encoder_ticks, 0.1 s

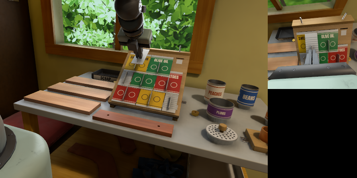R joints 17 29 11 116 -10 -8 1, 643 -62 207, 69 0 -72, 0 -100 0, 2. Torso joints 576. Base. Camera -46 -257 326, 90 27 -34, 31 -95 6
2238,2379,2168,3371,1929,1953,2062,2,576,0,0,2048

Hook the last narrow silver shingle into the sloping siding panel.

2362,2405,2228,3366,1804,1899,2109,0,575,0,0,2048
